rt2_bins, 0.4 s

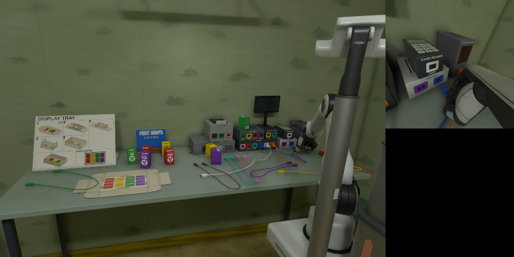R 738 -338 819, 38 19 -91, 56 -83 6, 0, tips 25 55 155, 27 74 157, 9 62 99, -14 58 88, -30 56 80. Base. Camera -563 670 1391, 94 -21 -27, -21 -98 1

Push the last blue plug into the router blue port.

0 120 140 128 129 128 125 254 128 128 128 128 128 128 128 128 128 128 128 128 128 128 128 128 128 128
